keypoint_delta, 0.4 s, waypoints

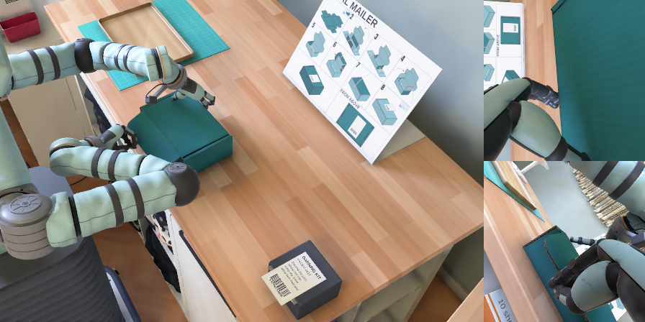R -289 1060 914, 43 86 29, 47 -48 74, 0, tips 11 37 100, 20 40 105, 2 40 104. L -135 1031 1043, -15 89 43, -97 -21 10, 81, tips 13 10 103, 17 -80 106, 3 -90 105. Base. Camera 1108, 0 78 63, 100 0 0

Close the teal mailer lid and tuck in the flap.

R499508499506497503505496503t499500500i500500500m499503501 L500500500500500499499500499t500500501i501502501m500499500 B500500500
